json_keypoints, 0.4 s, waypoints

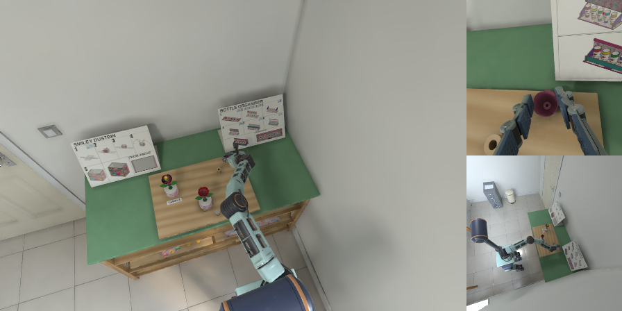R 834 -20 64, 65 21 -73, 30 -95 0, 40. Camera -36 221 1522, 51 -16 -85, -30 -95 0
{"arm": {"points": [755.9, -45.4, 151.5, 825.2, 7.9, 64.2, 843.2, -48.8, 64.0]}}

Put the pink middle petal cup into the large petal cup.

{"arm": {"points": [681.0, 4.8, 265.7, 735.8, 72.6, 178.1, 766.1, 22.3, 177.9]}}
